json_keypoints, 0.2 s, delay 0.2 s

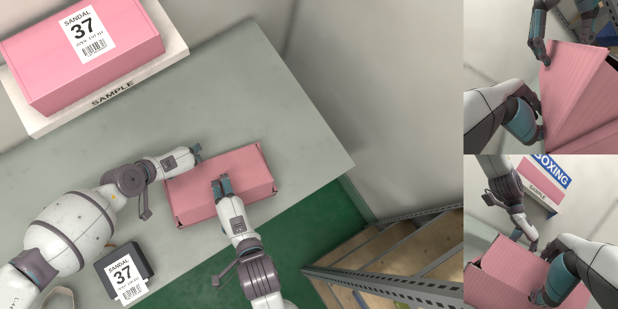R 529 -431 125, 48 -10 -87, 85 -18 49, 68, tips 20 18 153, 30 106 155, 6 107 155. L 690 -389 71, 24 -20 -95, 6 98 -19, 23, tips 21 -36 153, 30 -79 154, 6 -79 154. Base. Camera 392 -375 1245, 21 -12 -97, -49 -87 0
{"right": {"points": [471.1, -418.7, 229.2, 491.6, -423.0, 103.1, 566.6, -439.2, 146.7], "thumb": [20.0, 18.2, 153.2], "index": [30.1, 106.3, 154.6], "middle": [5.8, 107.4, 155.0]}, "left": {"points": [661.5, -365.0, 185.3, 691.3, -367.4, 67.1, 688.8, -409.7, 75.1], "thumb": [20.9, -36.0, 153.4], "index": [29.9, -79.5, 154.4], "middle": [5.9, -79.4, 154.1]}, "base": [0.0, 0.0, 0.000]}

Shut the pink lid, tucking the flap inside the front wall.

{"right": {"points": [495.1, -420.1, 233.8, 485.0, -417.6, 109.0, 553.6, -432.1, 123.7], "thumb": [22.1, 23.9, 152.3], "index": [30.1, 94.3, 154.3], "middle": [5.6, 97.7, 154.2]}, "left": {"points": [662.5, -365.7, 184.6, 692.4, -368.0, 66.4, 689.9, -410.3, 74.5], "thumb": [22.3, -35.7, 153.5], "index": [30.0, -79.7, 154.5], "middle": [5.8, -79.4, 154.1]}}
